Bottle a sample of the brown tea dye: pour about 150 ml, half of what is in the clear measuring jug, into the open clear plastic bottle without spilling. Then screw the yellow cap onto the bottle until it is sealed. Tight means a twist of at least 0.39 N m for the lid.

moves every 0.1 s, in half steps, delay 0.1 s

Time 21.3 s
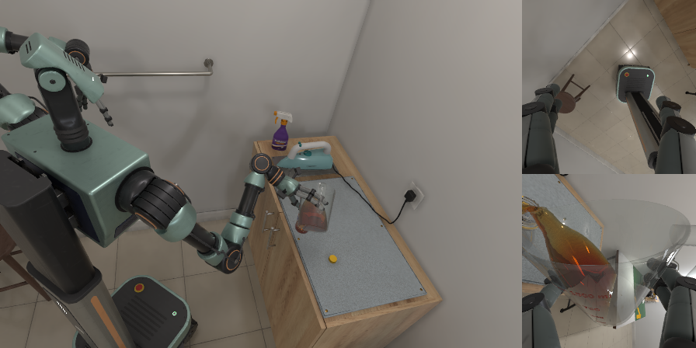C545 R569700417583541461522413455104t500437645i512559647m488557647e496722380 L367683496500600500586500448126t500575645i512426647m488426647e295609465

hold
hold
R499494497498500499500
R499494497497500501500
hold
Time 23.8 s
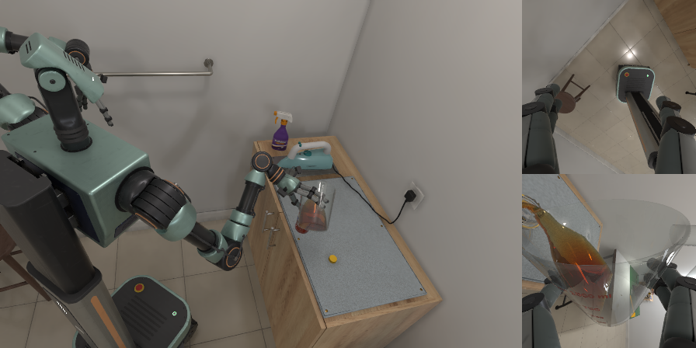C545 R569699418582540459523411460104t500437645i512559647m488557647e495722382 L367683496500600500586500448126t500575645i512426647m488426647e295609465

hold
hold
hold
hold
hold
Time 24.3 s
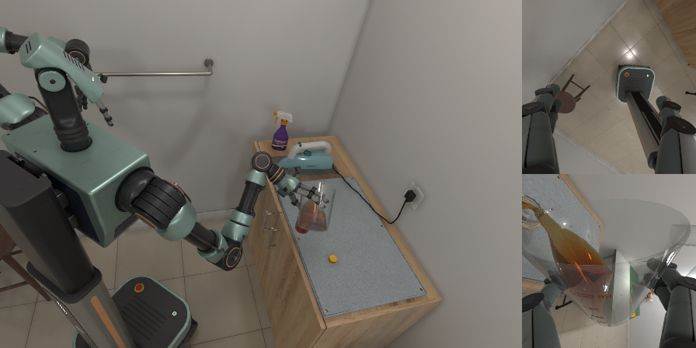C545 R569699418582540459523411460104t500437645i512559647m488557647e495722382 L367683496500600500586500448126t500575645i512426647m488426647e295609465

hold
hold
hold
hold
hold
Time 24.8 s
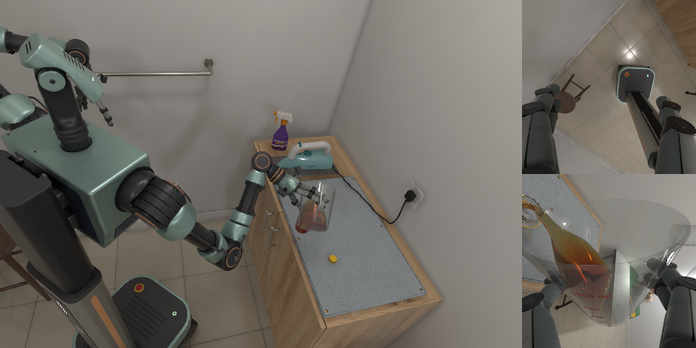C545 R569699418582540459523411460104t500437645i512559647m488557647e495722382 L367683496500600500586500448126t500575645i512426647m488426647e295609465

hold
hold
hold
hold
hold
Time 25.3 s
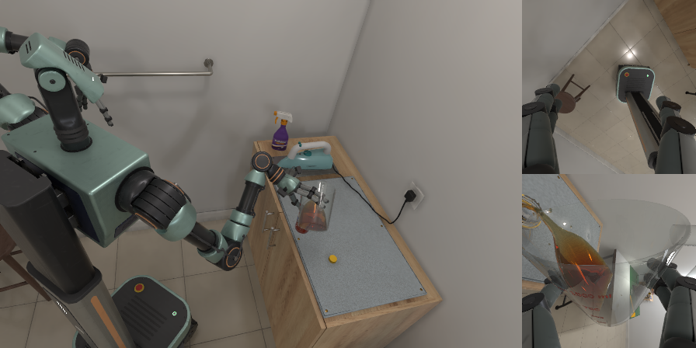C545 R569699418582540459523411460104t500437645i512559647m488557647e495722382 L367683496500600500586500448126t500575645i512426647m488426647e295609465

hold
hold
R498498496503500499500
R498506496514500497500
R497514493524500496500
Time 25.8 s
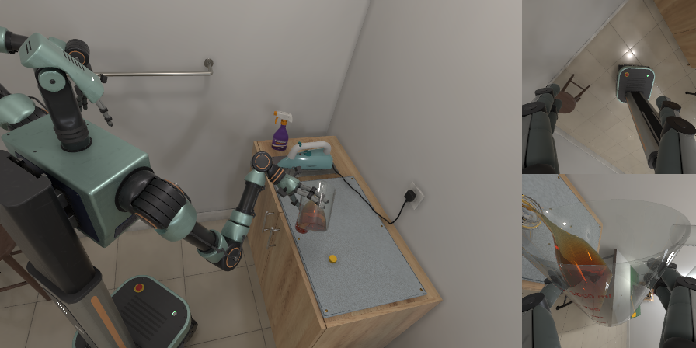C545 R569700418582541460523412458104t500437645i512559647m488557647e496722382 L367683496500600500586500448126t500575645i512426647m488426647e295609465

R498518492529500494500
R498516492529500494500
R497510493526500495500
R497502493524500496500
R499500495518500497500
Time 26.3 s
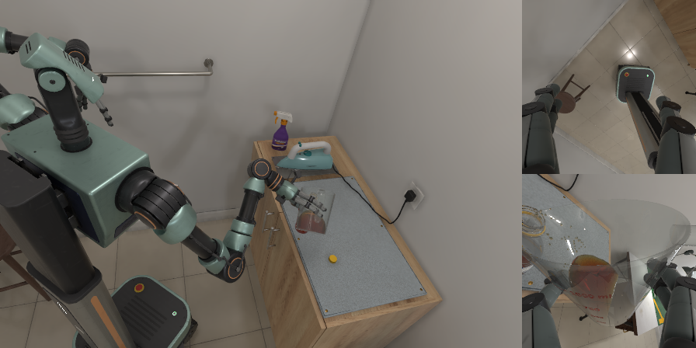C545 R569704417584545470519424438104t500437645i512559647m488557647e498721372 L367682496500600500586500448126t500575645i512426647m488426647e295609465

R498498496513500498500
hold
hold
hold
hold
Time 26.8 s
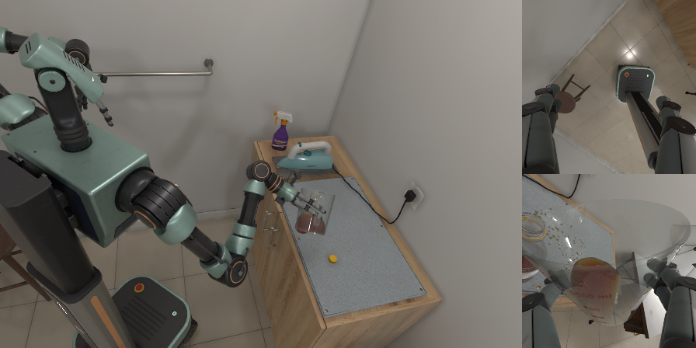C545 R568704417585546474518429432104t500437645i512559647m488557647e500720367 L367683496500600500586500448126t500575645i512426647m488426647e295609465

R499498497
hold
hold
R502486497504502498500
R509474493510506495500
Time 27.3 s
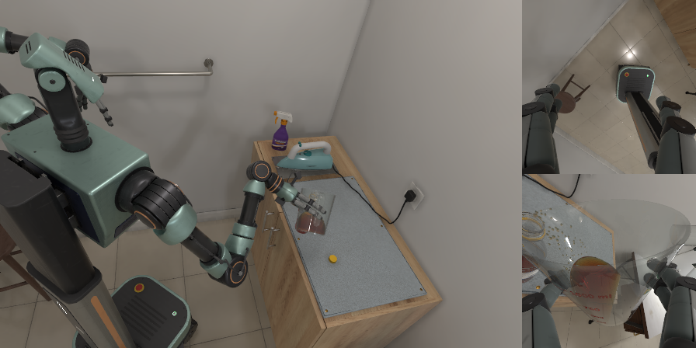C545 R569704416585546474518429432104t500437645i512559647m488557647e500720367 L367683496500600500586500448126t500575645i512426647m488426647e295609465

R520462498517508491500
R531458507522510490500
R545452518528512489500
R554452527531514488500
R561450539533516487500
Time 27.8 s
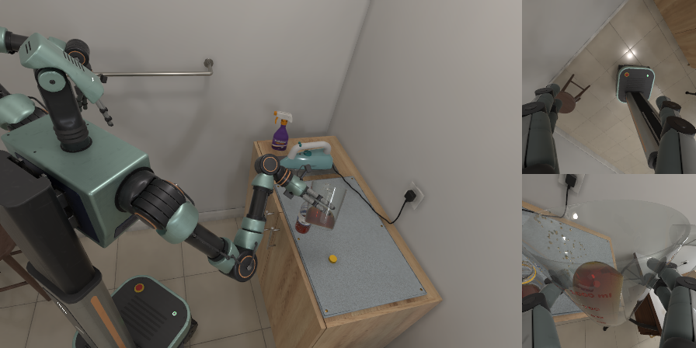C545 R577695419586544475506442419104t500437645i512559647m488557647e507715370 L367682496500600500586500448126t500575645i512426647m488426647e295609465

R563456547534516486500
R569454560534516486500
R569458567532514486500
R567466580530514485500
R560478590526512488500
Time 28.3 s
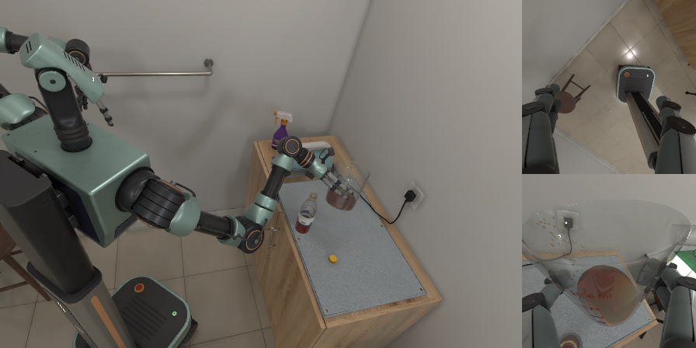C545 R595684433587542474488468406104t500437645i512559647m488557647e511707390 L367683496500600500586500448126t500575645i512426647m488426647e295609465

R546492602523510488500
R529506608521508489500
R504526610517506491500
R482542604514504492500
R461556593513504494500
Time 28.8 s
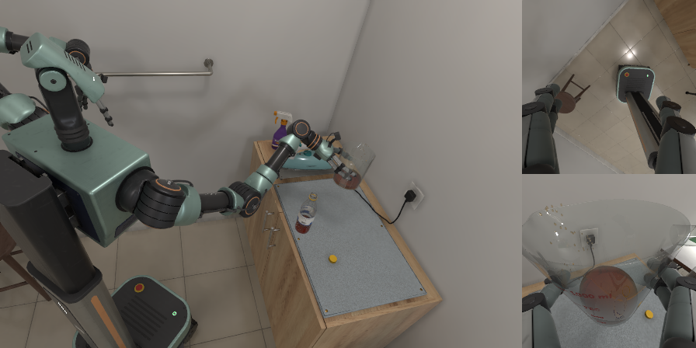C545 R604686460588539474477487404104t500437645i512559647m488557647e507695416 L367683496500600500586500448126t500575645i512426647m488426647e295609465

R449562581512504496500
R437568570510502495500
R432572559508502495500
R428574550507502497500
R429570541505502499500
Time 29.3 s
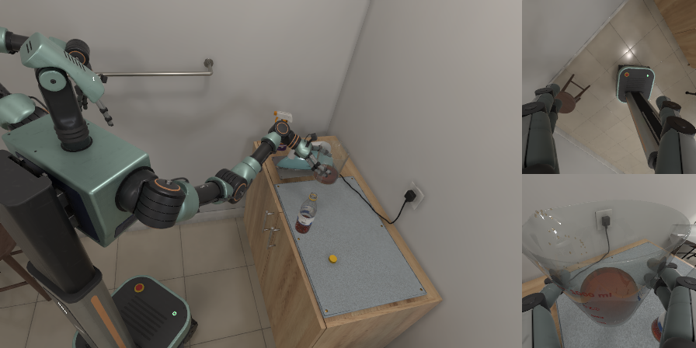C545 R590704479589538474473497404104t500437645i512559647m488557647e496693427 L367683496500600500586500448126t500575645i512426647m488426647e295609464

R431566533505500499500
R443552524
R459540515503500499500
R471530506
R486514501
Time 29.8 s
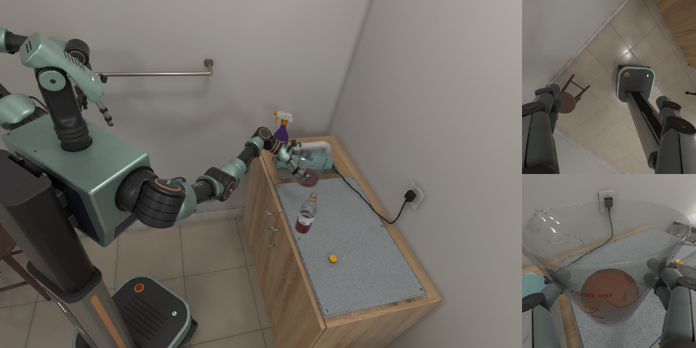C545 R576719487589537475473501404104t500437645i512559647m488557647e486696431 L366683496500600500586500448126t500575645i512426647m488426647e295609464

hold
R500494496500502500500
hold
hold
hold
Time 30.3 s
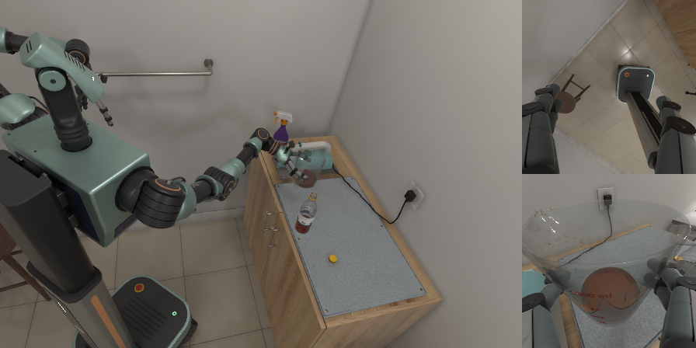C545 R575720487589537474472501404104t500437645i512559647m488557647e485696432 L367683496500600500586500448126t500575645i512426647m488426647e295609465

hold
hold
R500496496
hold
hold
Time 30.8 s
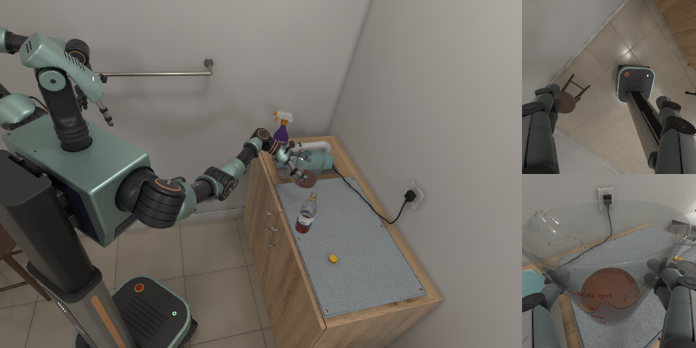C545 R575720487589537474472500404104t500437645i512559647m488557647e486696432 L367683496500600500586500448126t500575645i512426647m488426647e295609465

hold
R498500496 L498502496
R498512496e500514500 L498514496e502512501
R498530496e502532501 L498530496e505526499
R499544497e502542501 L499544497e503542502
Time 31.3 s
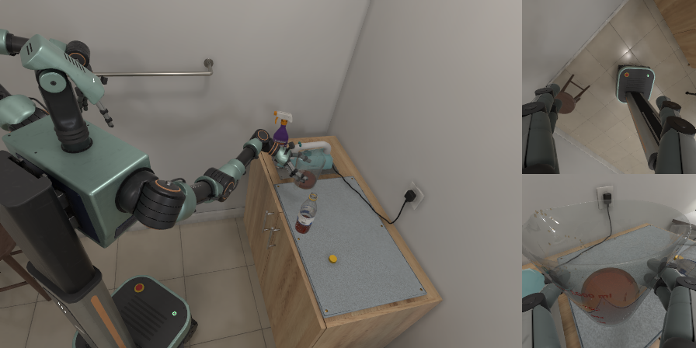C545 R575723487589537474472501404104t500437645i512559647m488557647e486697432 L366685496500600500586500448126t500575645i512426647m488426647e294611465

R501552498t500535500i500471501m500474501e503540502 L499554497e498556511
R499548497e503540502 L498552496e499554509
R499542497e502540501 L498544496e501544503
R498540496e502542501 L498542496e502540501
R499540497e502540501 L498542496e502540501
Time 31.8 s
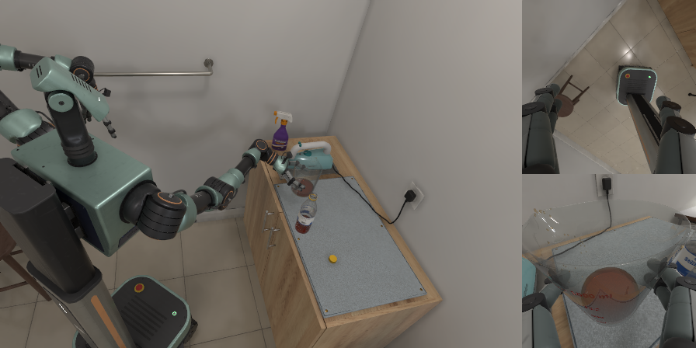C545 R575736487589537474472500404104t500437646i512559647m488557647e486708432 L367698496500600500586500448126t500575645i512426647m488426647e294624466

R499534497e502542501 L498538496e505534496
R499524497e502540501 L498526496e509520489
L499510497
hold
hold
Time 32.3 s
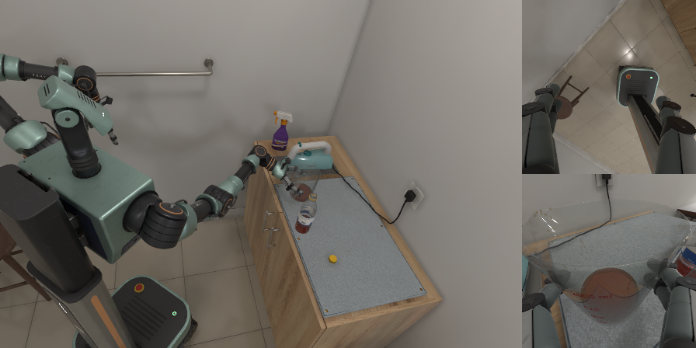C545 R575743487589537474472500404104t500437646i512559647m488557647e486719431 L367705496500600500586500448126t500575645i512426647m488426647e295631464

hold
hold
R499504497
R499508497
R500510496
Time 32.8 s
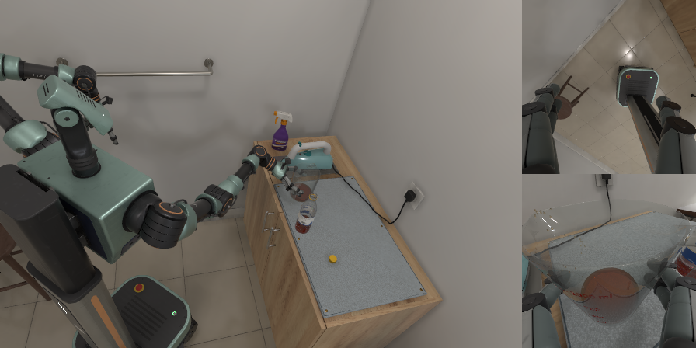C545 R575744487589537474472501404104t500437646i512559647m488557647e486718432 L367705496500600500586500448126t500575645i512426647m488426647e295631464

R499508497
hold
R499500497t500526501i500478501m500480501
Rt500509501i500493501m500493501
Rt500499500i500501500m500501500
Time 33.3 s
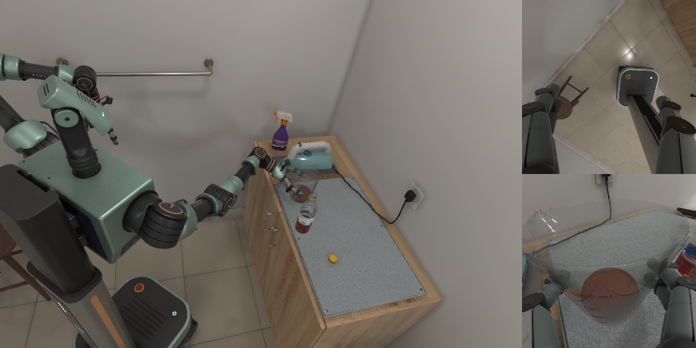C545 R575745487589537474472501404104t500437645i512559647m488557647e486718432 L367705496500600500586500448126t500575645i512426647m488426647e295631464

Rt500498500i500502500m500502500
Rt500497500i500503500m500503500
Rt500497500i500504500m500504500
Rt500493500i500508500m500509500
Rt500496500i500506500
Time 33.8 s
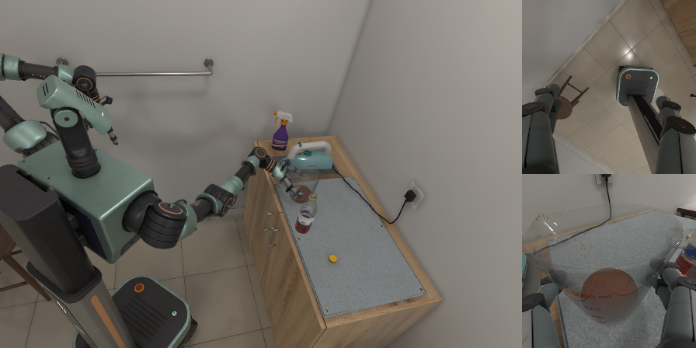C545 R575745487589537474472501404113t500432645i512564647m488561647e486718432 L366705496500600500586500448126t500575645i512426647m488426647e295631464

Rt500498500m500506499
Rt500501500
hold
Rt500501501
hold
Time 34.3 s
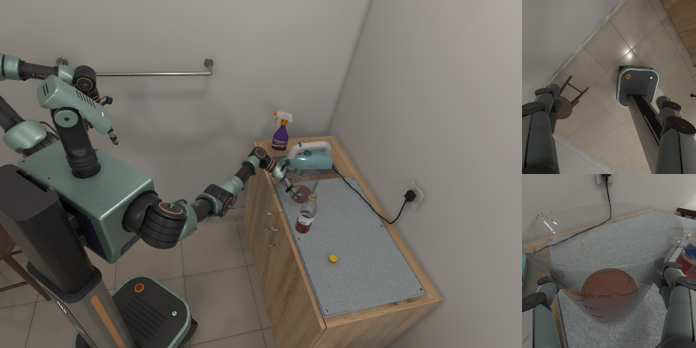C545 R575745487589537474472501404122t500429645i512569647m488569647e486718432 L367705496500600500586500448126t500575645i512426647m488426647e295631464

hold
hold
R484492504
R468484511
R448476520
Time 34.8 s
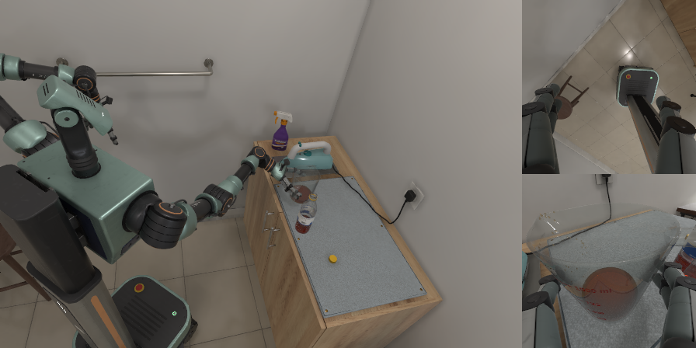C545 R572744489589537474472500404122t500430646i512569647m488569646e484718432 L367705496500600500586500448126t500575645i512426647m488426647e295631464

R440466527
R441450525
R451432520
R467420508
R480410502498500496500t500504500i500496500m500495500
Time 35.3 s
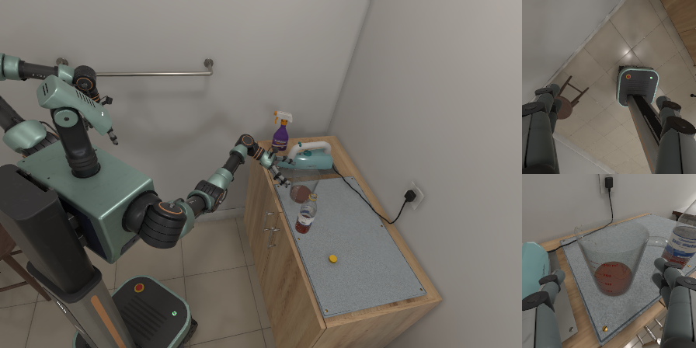C545 R559733494589537474472501404122t500430646i512569647m488569646e477717435 L366705496500600500586500448126t500575645i512426647m488426647e295631464

R499402490485502482500t500512500i500488500m500488500
R510394480469502465500i500488500m500488500
R514382476461506453500t500509499i500489500m500488500
R514366473457508444500t500505499i500489500m500488500
R512356472456512441500t500504500i500488500m500488500
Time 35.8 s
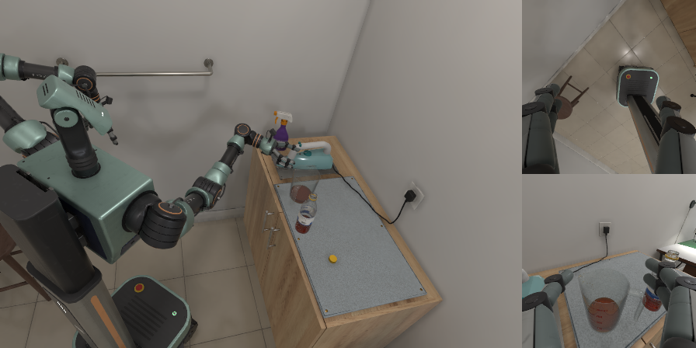C545 R560705491594508467468488406096t500442646i512556647m488555647e475715438 L366705496500600500586500448126t500575645i512426647m488426647e295631464

R510356471457514439500t500505500i500489500m500488500
R509356473459516440500t500507500i500488500m500488500
R509354473456518437500t500509500i500488500m500488500
R510356471454522433500t500509500i500489500m500495500
R515358467449528430500t500509500i500495500m500495500
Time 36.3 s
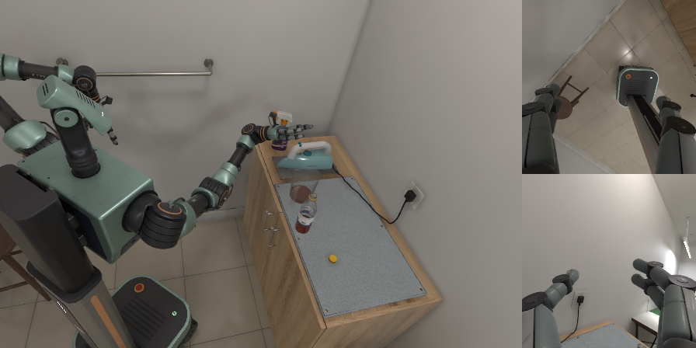C545 R561666485576447463445476420069t500451646i512539647m488537647e482714436 L366705496500600500586500448126t500575645i512426647m488426647e295631464

R524362461443534428500t500509500i500496500m500496500
R531376456438540428500t500509500
R540396449436548431500t500503500i500495500m500497500
R545412445437554434500t500512498i500489498m500489498
R543438444440558441500t500501500i500499500m500499500
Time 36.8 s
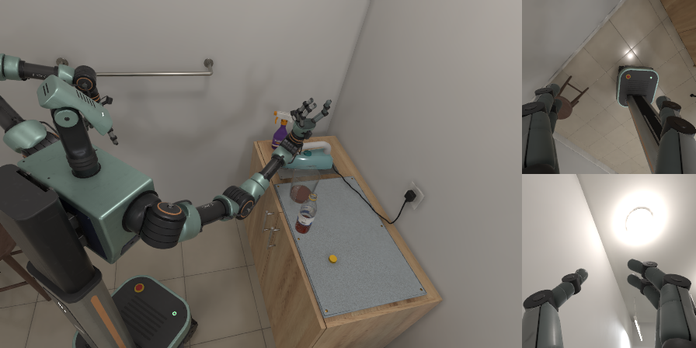C545 R568632474512401493408491463051t500463645i512530647m488531646e509709420 L367705496500600500586500448126t500575645i512426647m488426647e295631464

R541454443441564439500t500512498i500494499m500493499
R538478448443564440500t500499501i500506501m500505501
R539494451443566440500
R537520457443564440500t500496501
R537542462442560437500
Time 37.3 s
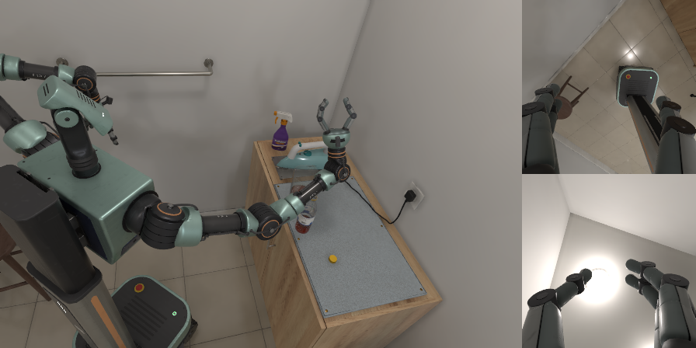C545 R576627464475413543406532509047t500467646i512532647m488531647e525702401 L367705496500600500586500448126t500575645i512426647m488426647e295631464

R538566467440554436500i500501500
R542586469436550436500
R546606467430544437500
R545618464431536444500
R544624458431528452500
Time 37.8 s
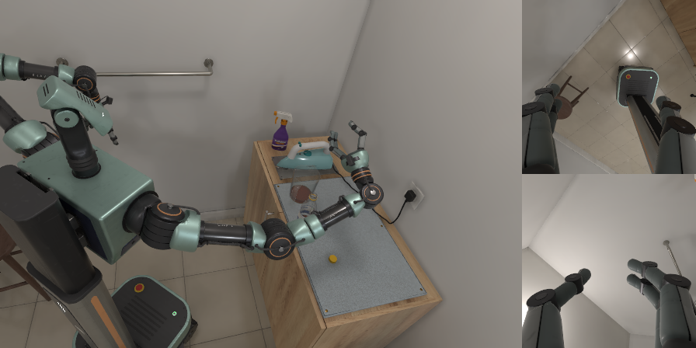C545 R588650457471470591445583510049t500466646i512533647m488533647e533694379 L367705496500600500586500448126t500575645i512426647m488426647e295631464

R541626455432522457500
R540624449434516465500
R538626444436512471500
R532622440436510478500
R528624433434508482500
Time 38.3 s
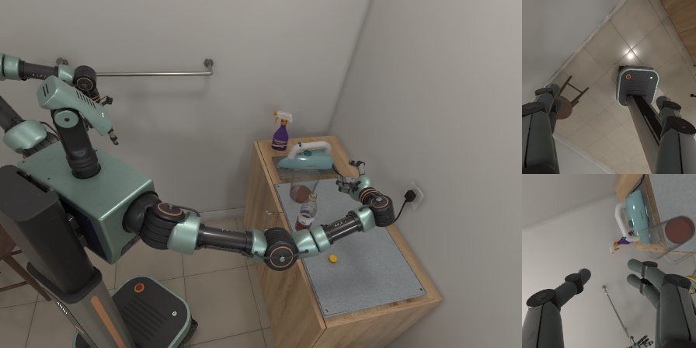C545 R599685444486533594473590465049t500466646i512533647m488533647e535691369 L367705496500600500586500448126t500575645i512426647m488426647e295631464

R523620427432508485500
R520620424432508489500
R514618422431508494500
R507616422431508498500
R500610426430510500500
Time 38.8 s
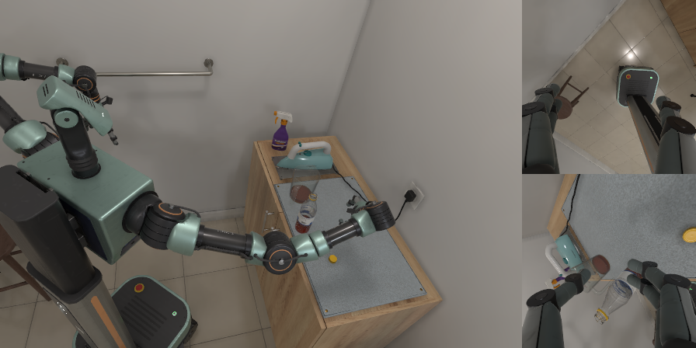C545 R605718424497580559476557421049t500466646i512533647m488533647e534693367 L367705495500600500586500448126t500575645i512426647m488426647e295631464

R496602430432512501500
R490590443437512500500
R487572460449512500500
R486556473461510500500
R488538486472508500500
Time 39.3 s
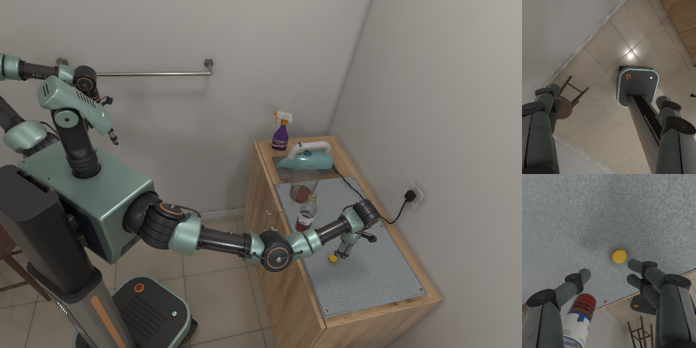C545 R604743408499599511467510406049t500466646i512533647m488533647e532700373 L367705496500600500586500448126t500575645i512426647m488426647e295631464

R491520492484504500500
R495504497494502499500
hold
hold
hold
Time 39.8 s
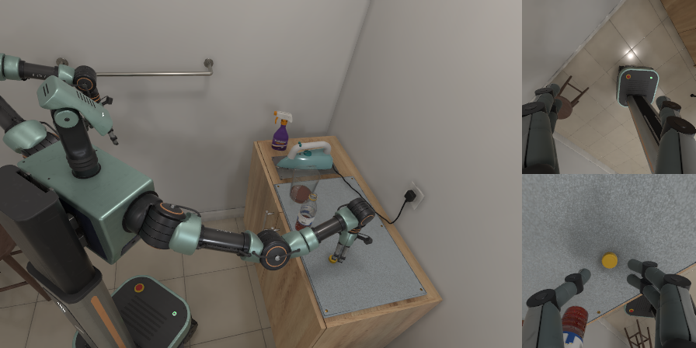C545 R603746406500600500464500407049t500466646i512533647m488533647e531703375 L367705495500600500586500448126t500575645i512426647m488426647e295631464

hold
R499498502
R498498503
R496498502
hold
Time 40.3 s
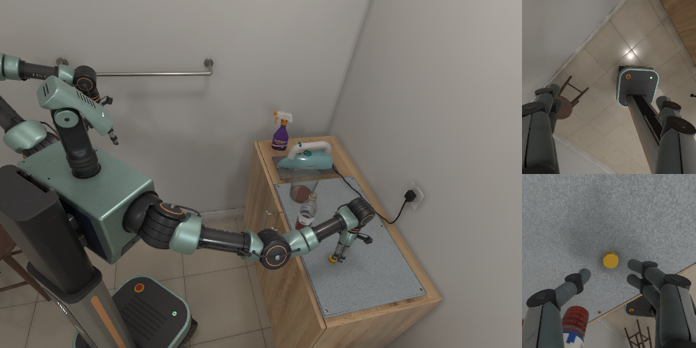C545 R603747407500600501464501407049t500466646i512533647m488533647e531703376 L367705496500600500586500448126t500575645i512426647m488426647e295631464

hold
hold
R497516498t500502500i500498500m500499500
R497534498t500506499i500495499m500495499
R497550498t500502500i500498500m500498500
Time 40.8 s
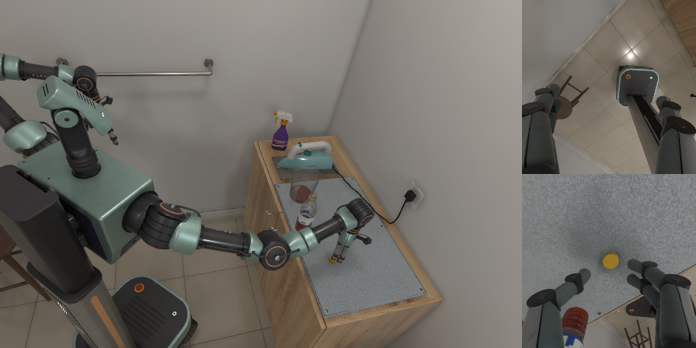C545 R603749407500600501464501407048t500467646i512533647m488532647e531703376 L367705496500600500586500448126t500575645i512426647m488426647e295631464

R497552498t500506499i500495499m500495499
R497546498t500499500i500500501m500500501
R497530498498500499500i500500501
R497514498i500501500m500501500
hold
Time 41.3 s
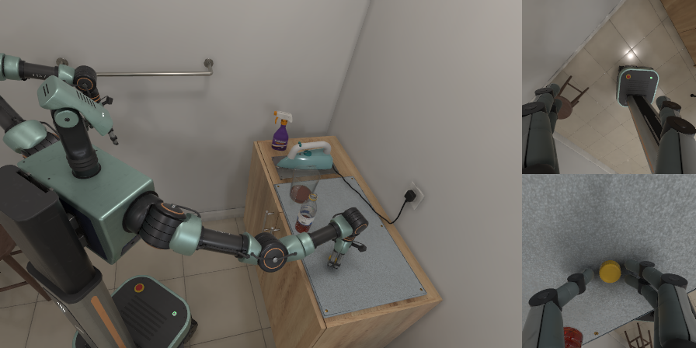C545 R603760407500600500464500407043t500470645i512530647m488530647e529707376 L367705496500600500586500448126t500575645i512426647m488426647e295631464

hold
Rt500504500i500496500m500496500
Rt500511500i500488500m500489500
Rt500511500m500489500
Rt500511500i500488500m500488500
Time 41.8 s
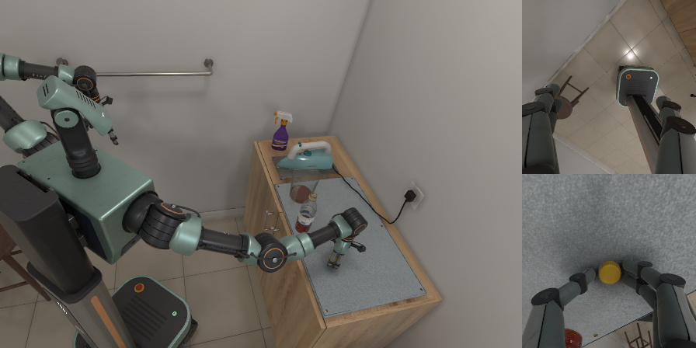C545 R602760407500600500464500407032t500475645i512524647m488524646e529707376 L367705496500600500586500448126t500575645i512426647m488426647e295631464

Rt500503500i500499500m500499500
Rt500504499i500498499m500498499
Rt500508496i500495497m500495497
Rt500511496i500492497m500492497
Rt500510496
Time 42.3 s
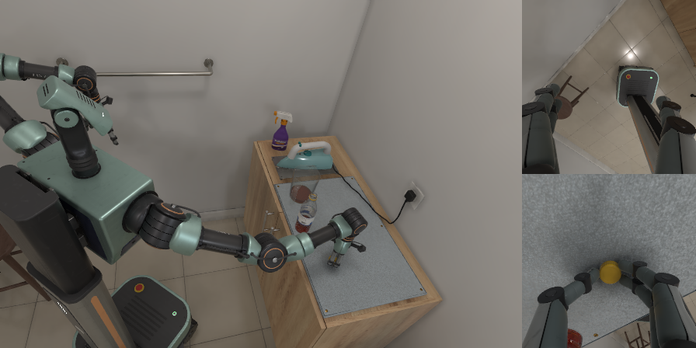C545 R602760407500600500464500407024t500479645i512520646m488520646e529707376 L367705496500600500586500448126t500575645i512426647m488426647e295631464

Rt500511496i500490497m500491497
hold
hold
R498496499m500491498 L497498498
R498490499e501490503 L497490498e499496502
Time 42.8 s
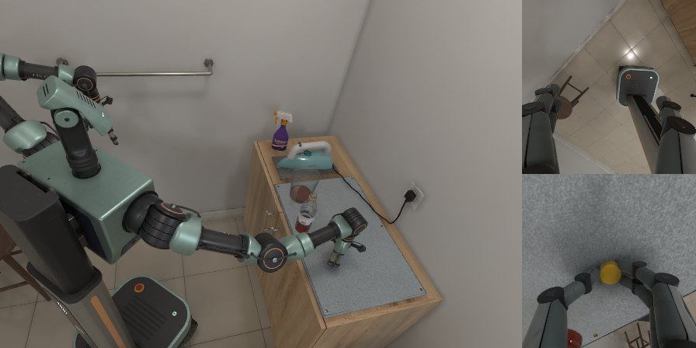C545 R602760407500600500464500407023t500480645i512520646m488520646e529707376 L367705496500600500586500448126t500575645i512426647m488426647e295631464

R498480499e501480503 L497482498e499484502
R498470499e501470503 L498472499e502470501
R498462499e501464503 L498464499e502462501
R498454499e501456503 L498456499e503454499
R498448499e502454501 L497450498e505446496
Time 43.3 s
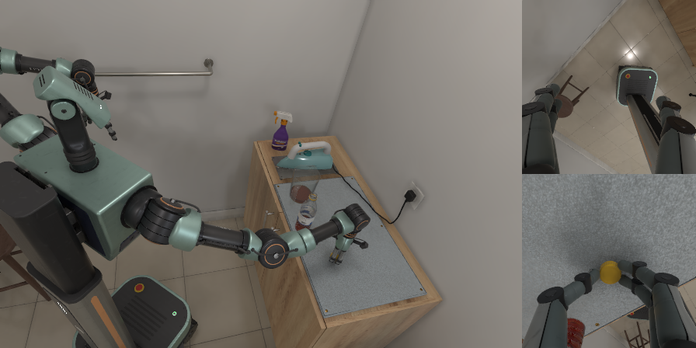C545 R603754407500600500464500407023t500480645i512520646m488520646e529702376 L367698496500600500586500448126t500575645i512426647m488426647e295626464

R497442498e502452501 L497444498e508440491
R497444498e502452501 L498444499e505442491
R498452496e502454501 L498452499e503452499
R498454499e501454503 L498456499e501456503
R498450499e501454503 L496454500e503452499
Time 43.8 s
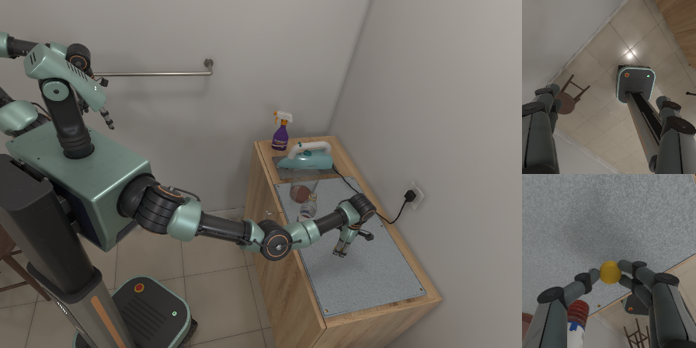C545 R603741407500600500464500407023t500480645i512520646m488520646e529690376 L367685495500600500586500448126t500575645i512426647m488426647e295612463

R497452501e501454503 L497454498e503454499
R498452499e501454503 L497454498e502454501
R498454499e501454503 L497454498e502452501
R498454499e501454503 L498454499e502454501
R497454498e499456502 L498456499e502454501
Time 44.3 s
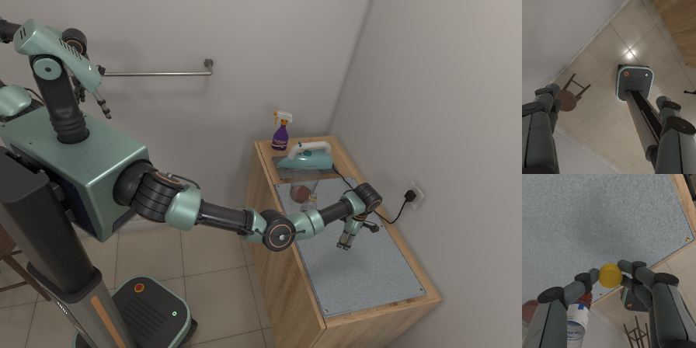C545 R603729407500600500464500407022t500480645i512519646m488520646e529678376 L367673496500600500586500448126t500575645i512426647m488426647e295600463

R497456498e499456502 L497458498e501456503
R498452499e501454503 L497456498e502454501
R498452499e501454503 L497454498e503452499
R498454499e501454503 L497454498e502454501
R497452498e500454500 L497452498e503452499
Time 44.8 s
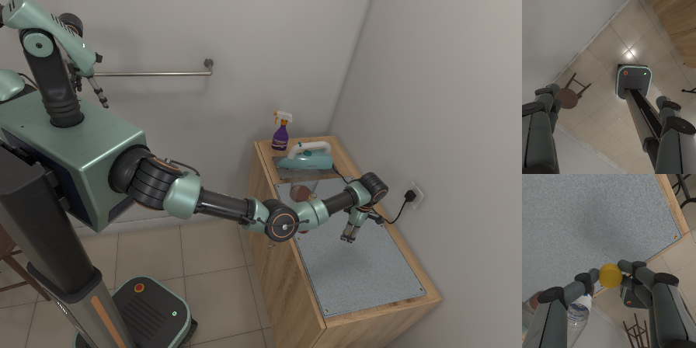C545 R603717407500600500464500407022t500480645i512519646m488520646e529667376 L367662496500600500586500448126t500575645i512426647m488426647e295589463

R497454498i500492498m500491497e500456500 L498454499e502454501
R498452499e501454503 L497454501e503452499
R498454499e501454503 L497458498e501456503
R498452499e501454503 L497456498e502454501
R497456498e499456502 L497458498e502456501
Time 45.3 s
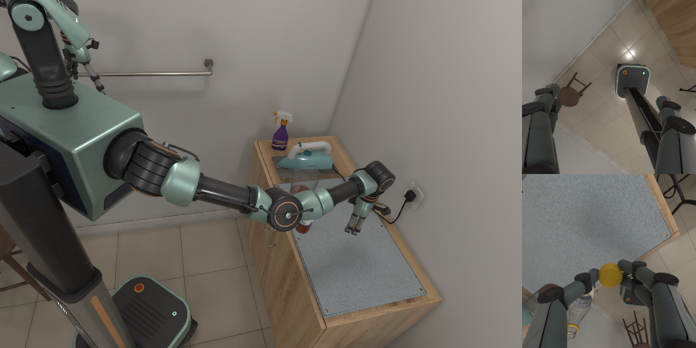C545 R603706407500600500464500407022t500480645i512520646m488520646e529655376 L367650496500600500586500448126t500575645i512426647m488426647e295577463

R497456498e499456502 L497456498e502454501
R497456498e499456502 L497456498e501456503
R498456499e501454503 L497458498e499460506
R498466499e500458504 L497468498e497470510
R497476498e500472504 L497480498e499478509
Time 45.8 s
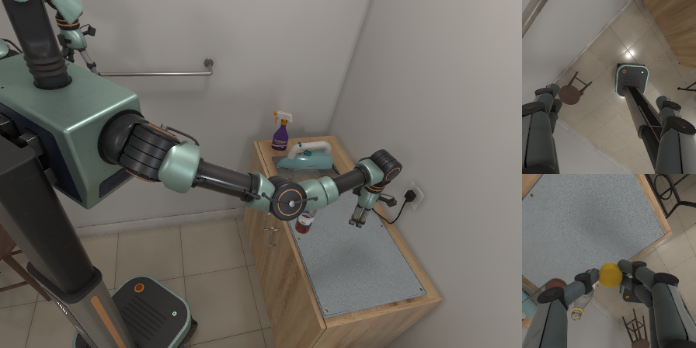C545 R603695407500600500464500407022t500480645i512520646m488520646e529643376 L367639495500600500586500448126t500575645i512426647m488426647e295567464

R496486500 L497488501e501486503
hold
hold
hold
hold
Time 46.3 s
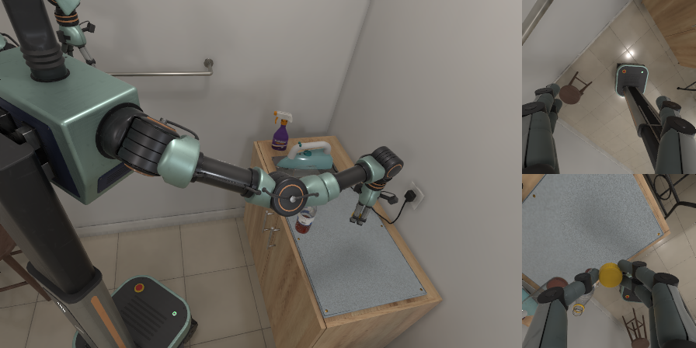C545 R603693407500600500464500407022t500480645i512520646m488520646e529640376 L367638496500600500586500448126t500575645i512426647m488426647e295564465

R496482502501486498500
R493470512500470496500
R486468527499450495500
R480474542499434495500
R474484552498420496500
